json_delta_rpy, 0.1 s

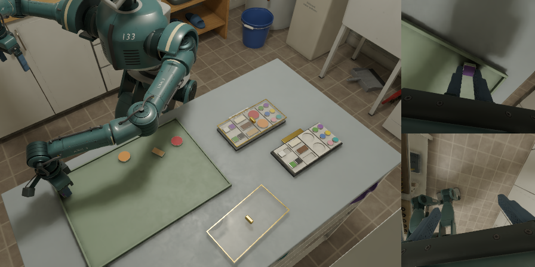R 310 -367 170, 0 0 -100, 0 -100 0, 110. L 597 87 28, 0 1 -100, -21 -98 -1, 21. Base. Camera 812 702 958, -54 -28 -79, -47 88 0

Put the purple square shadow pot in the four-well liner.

{"left": {"position": {"x": -4.8, "y": 6.5, "z": 10.9}, "grip": 0.11}}
